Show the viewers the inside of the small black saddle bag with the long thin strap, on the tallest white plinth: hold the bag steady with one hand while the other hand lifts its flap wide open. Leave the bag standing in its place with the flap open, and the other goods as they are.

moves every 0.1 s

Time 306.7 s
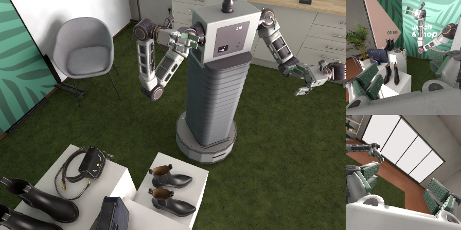C550 R521623449590507458463462415112e467718485 L637672446402509485483476596112e687723539

R501500502 L501501502
R501498502 L501498502
R501492502e498489499 L501492502e500489497
R500484502e499481499 L500483502e500481497
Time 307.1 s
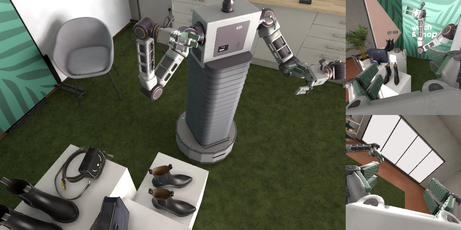C550 R521622448590507458463463415112e467717485 L637670446402509485483475595112e688722539

R500476503e497473498 L500476502e500474497
R501474503e495471498 L501475502e501474496
R501475502e496472498 L501476502e501475496
R501479501e499476499 L501479501e500476497
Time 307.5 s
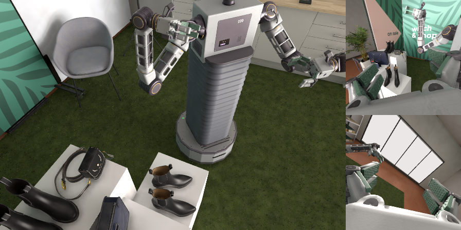C550 R521611449590507458463462415112e466706484 L637659446402509485483476596112e688712538

R501481501e500478500 L501481501e500477498
R501481502e499477500 L501481501e500477498
R500481503e499478499 L500481502e500478498
R500483503e500480500 L500484502e499480499
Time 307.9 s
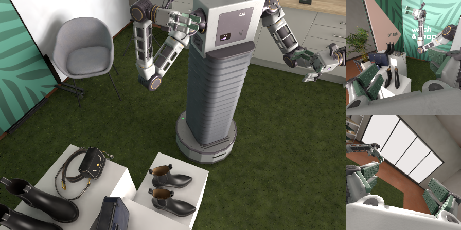C550 R521601449590507458463462415112e466697484 L637650446402509485483476596112e688703538

R501489502e503486502 L501490502e498483500
L501496502
hold
hold
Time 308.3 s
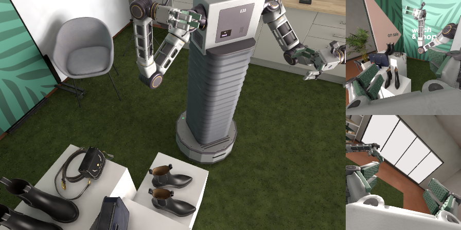C550 R521600449590507458463462415112e468695486 L637648446402509485483476595112e687699539

hold
hold
R492509500501503500500
R483520497503506499497
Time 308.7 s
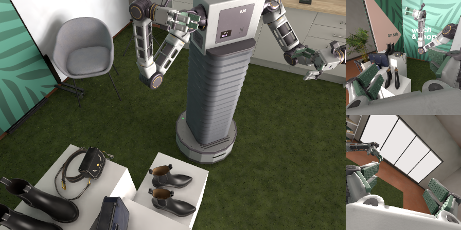C550 R519602448589508455461464415112e468696486 L637648446402509485483476595112e687699539

R474531493505509498500
R470537491506511498495
R467540490507512499500
R467540490507512499500
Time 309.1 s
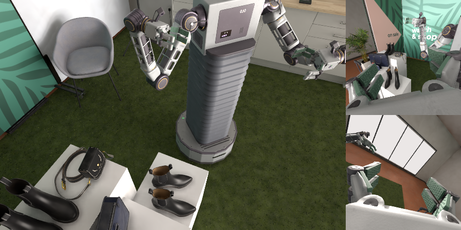C550 R505618444581509443447472420107e475708496 L637648446402509485483476595112e687699539

R467540490507511499497
R467541490507512498495
R466541490507512498500
R466540490507512499500
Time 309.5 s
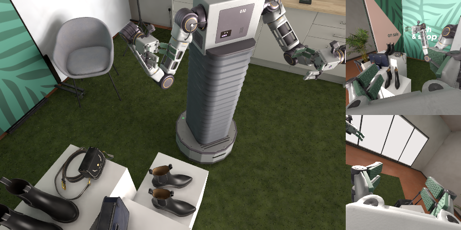C550 R491635439571513431433482428102e483717508 L637648446402509485483476596112e687699539

R466540490507512499500
R466541490507512499496
R466541490506512498500e513508517
R467540490506512498500e512507514
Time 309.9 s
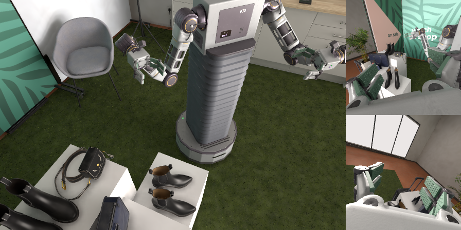C550 R476652435559518421421490439098e489721517 L637648446402509485483476596112e687699539

R467540490507512499500e509505514
R466541490507512499495e506504514
R466540490507513498500e506503512
R466541490507513498500e506503510
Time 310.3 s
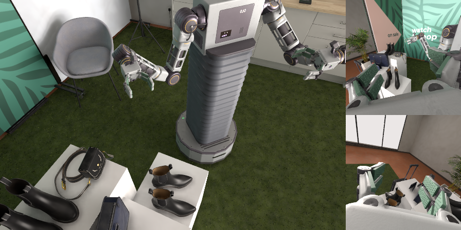C550 R462670430545525414412498453093e493724524 L637648446402509485483476595112e687699539

R466540490507512498500e504502508
R466541491507512498496e503501506
R465541491507513498500e503501505
R465540490506513499500e502501503
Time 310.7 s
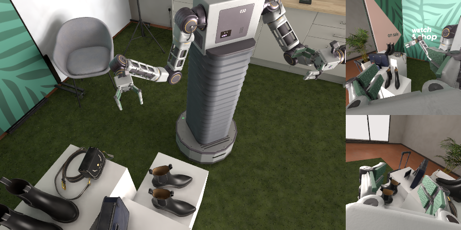C550 R447687426531533411405505469089e496724527 L637648446402509485483476596112e687699539

R466539490506512499500
R466540490507512498496
R466540491507513498500e499499496
R466540491506513498500e500499493
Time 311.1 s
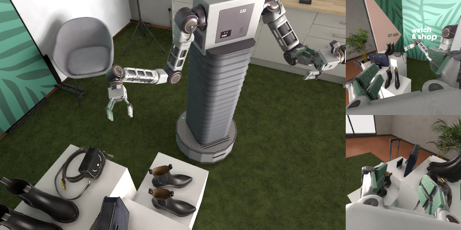C550 R433705422517541410401510486085e495724527 L637648446402509485483476595112e687699539

R466540490506513499500e498499492
R466539490507512499496e495498492
R469535491506511498500e495498491
R474530493505510499500e496498491
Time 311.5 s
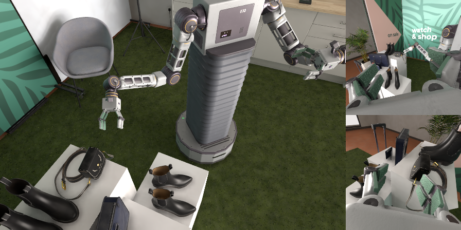C550 R421719418505548412401513501081e494724524 L637648446402509485483476595112e687699539

R481522495504508499500
R488513497502505500500
R494505499501503500500
hold
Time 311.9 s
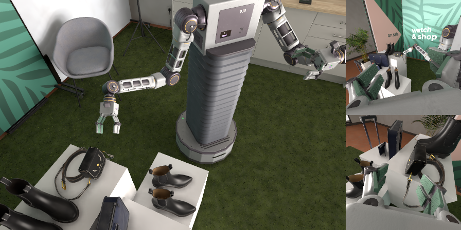C550 R415727416499552414401514510081e493723523 L637648446402509485483476595112e687699539

hold
hold
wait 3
R501499502
hold
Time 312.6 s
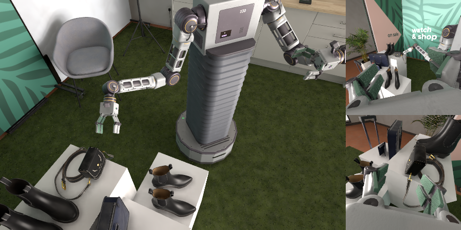C550 R415726416498552414401514510081e493723523 L637648446402509485483476595112e687699539

R501500502
hold
hold
R494508491500501498497
R487517481500503496500
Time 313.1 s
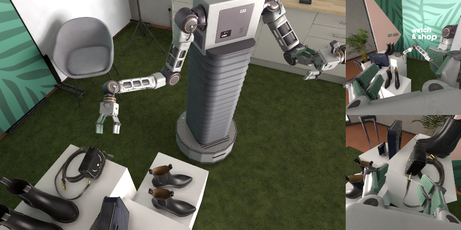C550 R414727415499552415402515511078e492723522 L637648446402509485483476596112e687699539

R483521476499504495500
R483521476500504496497e491492476
R486520475500503497500
R489518474500503498500
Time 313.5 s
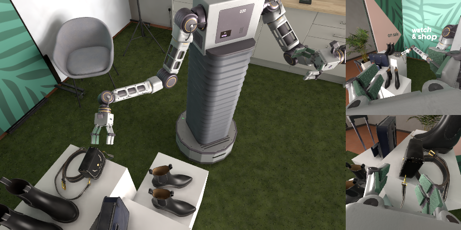C550 R407736404498552414403521515075e488720513 L637648446402509485483476595112e687699539

R493514476
R496510480
R498507486
R498504492
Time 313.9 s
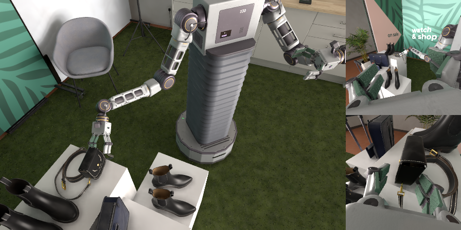C550 R405741395497552414404522517075e484717507 L637648446402509485483476595112e687699539

R500502497
hold
hold
R500500501500500500477
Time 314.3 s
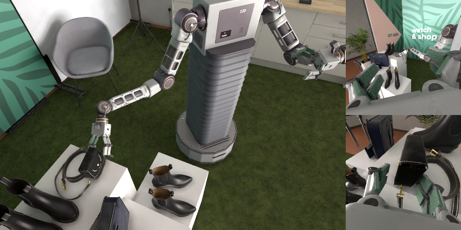C550 R405742394497552414404522517075e484716506 L637648446402509485483476595112e687699539

R500500501
hold
hold
R501499502500500500490
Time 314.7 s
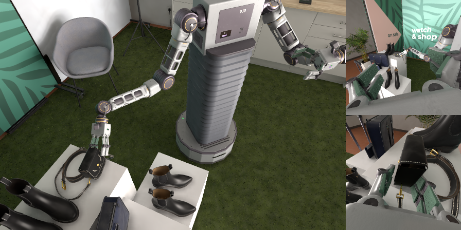C550 R405742394497552415404522517052e484716506 L637648446402509485483476595112e687699539

hold
hold
hold
R500500501499500500490 L501501502
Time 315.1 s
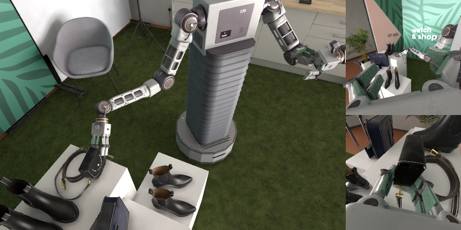C550 R405742394497552415404522517045e484716506 L637648446402509485483476596112e687699539

R500500501499500500490
R501500501500500500490
hold
hold
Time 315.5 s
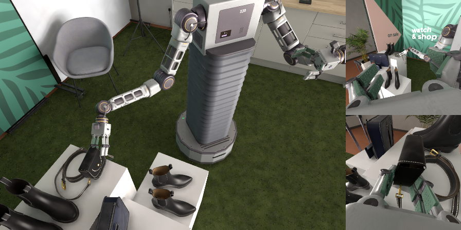C550 R405742394497552415404522517044e484716506 L637648446402509485483476596112e687699539

hold
hold
R501491501e501499496 L494499500502498501500
R501479501e500498496 L486498499505496502500
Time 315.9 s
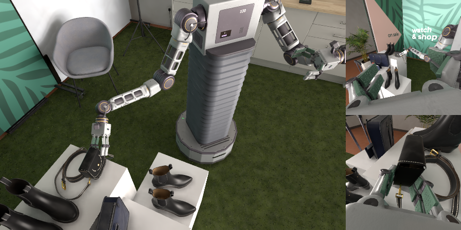C550 R405741394497552415404522517044e484716506 L636648446402509484482475595112e687699539

R500462501e496497496 L479498497508495502500
R500451502e493496496 L476497496510494503500
R501445502e491494494 L473497496510493503500
R502445502e490492493 L473497496510492503500
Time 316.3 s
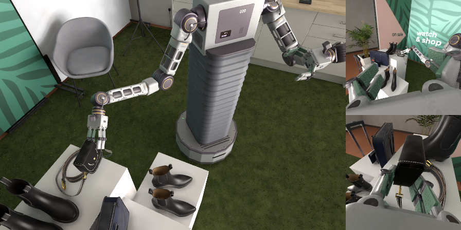C550 R405723394497553415404522517044e482715504 L626646444403508477475461589112e686701539

R502445502e489491491 L473496496511492503500
R503446502e488490490 L474496496511493504500
R505446502e487489490 L473497495510493504500
R506446502e487488489 L473497495510493503500
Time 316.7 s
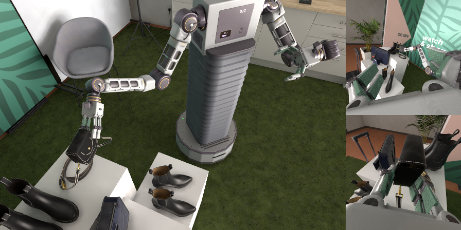C550 R405700394497553415404522517044e477711501 L614645441406509468469447579112e684702538

R510446503499499500500e488487489 L473496496510493503500
R514448505499498500500e488488489 L474496496510492503500
R519449507499497500500e490488490 L474497496510492503500
R524452508499496500500 L474497496510493503497
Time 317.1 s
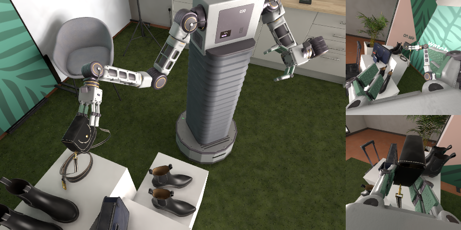C550 R410679395498553415404522515044e473707498 L602643439409511460463434566112e683701536

R531456510499494500500 L474496496510493504500
R537462512499491500500 L474497496511493504500
R541468514499489499500e499495493 L473497496511493503500
R544471516499488499500e500496492 L473496495510492503500
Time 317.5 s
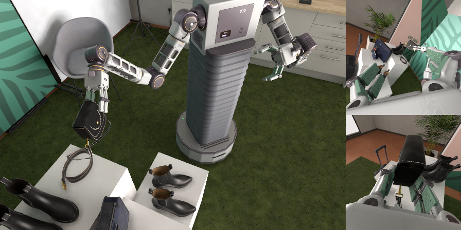C550 R425662399508552415403522505044e470704496 L591641436413514453460423550109e680699531

R547474517499487500500e499496495 L473496495510492503500
R548476517499486500500e490495504 L474498496511493503500
R549477517499485500500e482493512 L474496496511493503500
R550480517500485500500e475491519 L473497496510493503500
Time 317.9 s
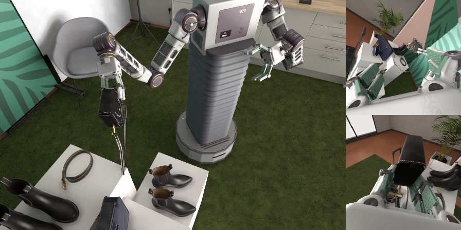C550 R441652405521552417403522489045e467703498 L580640434417518447459416535109e674696524

R551483516500485499500e475490521 L473497496510493503500
R553487515500484499500e484492512 L473497496511492503500
R554491514499484499500e489494508 L474497496511492503500
R555494513499485499500e490495508 L474497495510493503497
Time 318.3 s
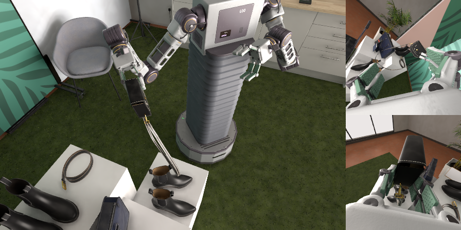C550 R465645411540552425409522466045e460700504 L567638431423524441460410515109e665694516

R555498513499486499500 L474497495510493503497
R555500512500486500500 L473496496510493503500
R554502512500485499500 L474497496511492503500
R554502511499485499500 L473497497511493503500
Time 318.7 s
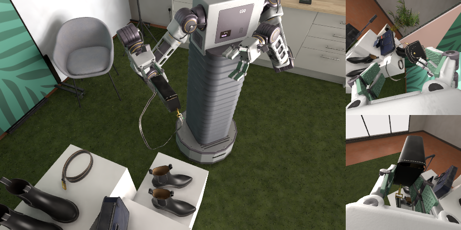C550 R485644415552553433416522451045e459700505 L557637429427530438463407499106e654690509

R551502510499487499500 L473497497510493503500
R546502510499488499500 L474496496510493503500e477481484
R538502509500490499500 L476497497509493503500e486475483
R531502507499492499500 L479497498508494503500e493474484
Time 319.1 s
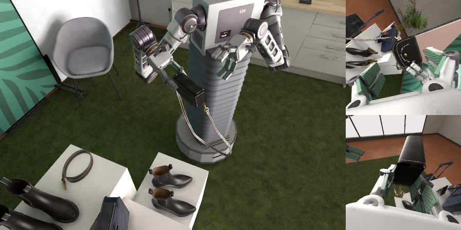C550 R505645418564552444426522436045e461700503 L545636426433537436468407481106e645683503

R522501505499494499500 L485498499506496502500e496478488
R514500504 L492499500504498501500e498483491
R507499503 L497499501e499490495
R503500503499499499500 Le499496498
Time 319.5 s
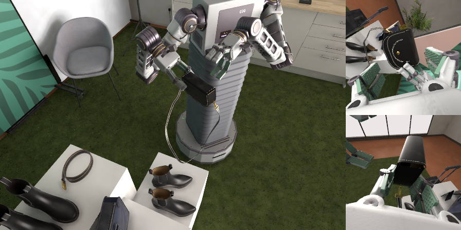C550 R513646419568552448431522432045e461700502 L539635425436541435471409471106e644677500

hold
hold
hold
hold
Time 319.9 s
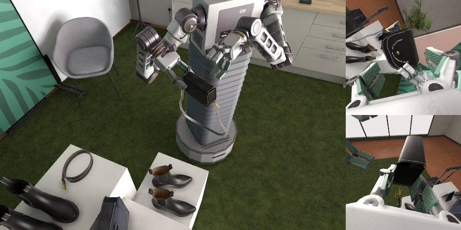C550 R514646419569552449431522431045e461700502 L539635425435541435471409472106e644677500

L501501503
hold
hold
L501500503
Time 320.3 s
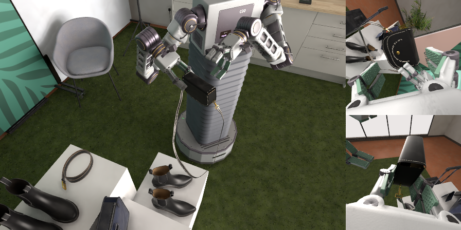C550 R514646419569552449431522431044e461700502 L539635425435541435471409472106e644677500

hold
hold
hold
hold
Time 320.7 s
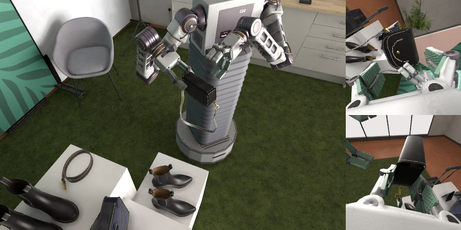C550 R514646419569552449431522431044e461700502 L539635426435541435471409472106e645677500

hold
hold
hold
hold
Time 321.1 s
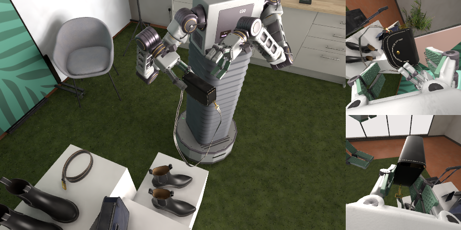C550 R513646419569552449431522431044e461700502 L539635426435541435471409472106e645677500

hold
hold
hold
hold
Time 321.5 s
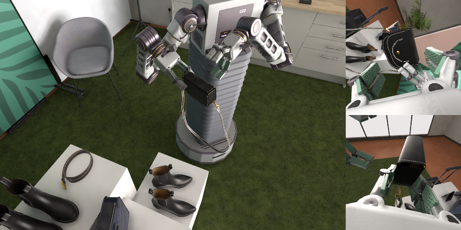C550 R514646419569552449431522431044e461700502 L539635426435541435471409472106e645677500

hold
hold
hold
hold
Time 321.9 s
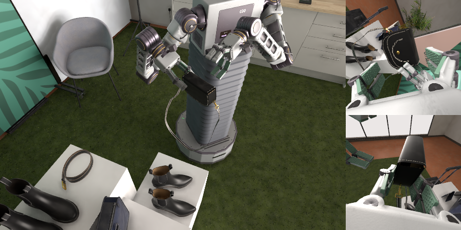C550 R513646419569552449431522431044e461700502 L539635426435541435471409472106e644677500

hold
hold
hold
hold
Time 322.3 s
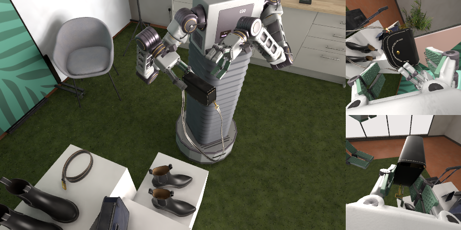C550 R514646419569552449431522431044e461700502 L539635426435541435471409472106e644677500

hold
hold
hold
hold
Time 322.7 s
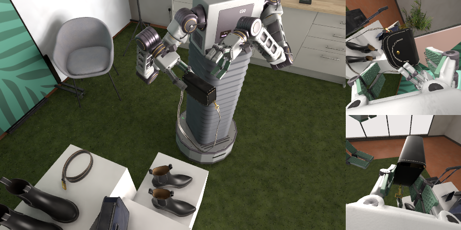C550 R514646419569552449431522431044e461700502 L539635426435541435471409472106e644677500

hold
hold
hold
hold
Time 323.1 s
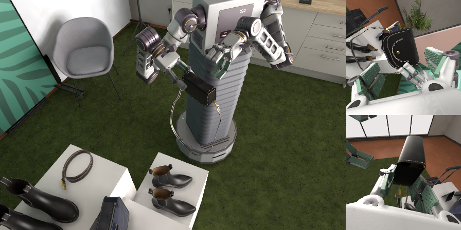C550 R513646419569552449431522431044e461700502 L539635426435541435471409472106e644677500

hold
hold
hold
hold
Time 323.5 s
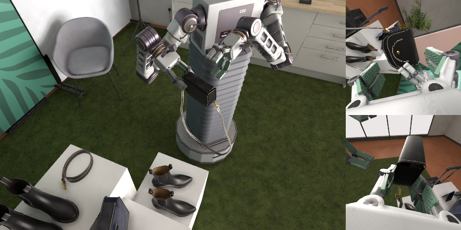C550 R514646419569552449431522431044e461700502 L539635426435541435471409472106e644677500

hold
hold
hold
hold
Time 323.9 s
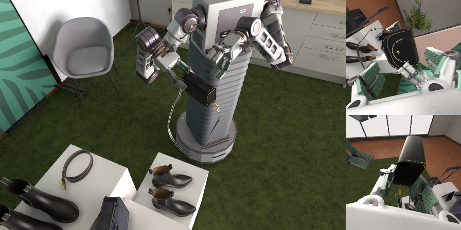C550 R513646419569552449431522431044e461700502 L539635426435541435471409472106e644677500

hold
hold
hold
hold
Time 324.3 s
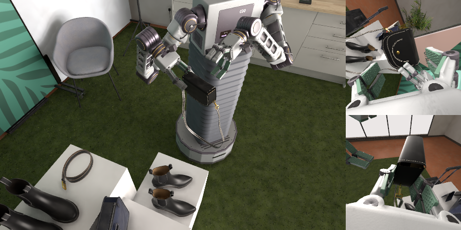C550 R514646419569552449431522431044e461700502 L539635426435541435471409472106e644677500

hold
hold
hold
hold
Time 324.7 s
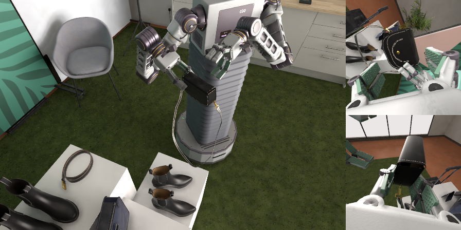C550 R513646419569552449431522431044e461700502 L539635426435541435471409472106e644677500

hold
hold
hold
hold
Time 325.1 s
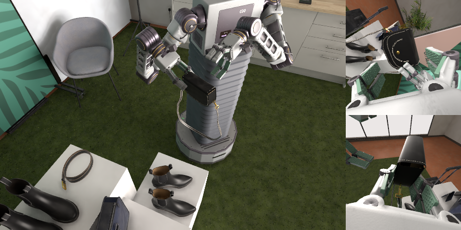C550 R514646419569552449431522431044e461700502 L539635426435541435471409472106e644677500

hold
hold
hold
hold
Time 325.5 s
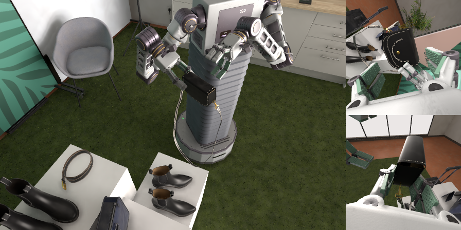C550 R513646419569552449431522431044e461700502 L539635426435541435471409472106e644677500

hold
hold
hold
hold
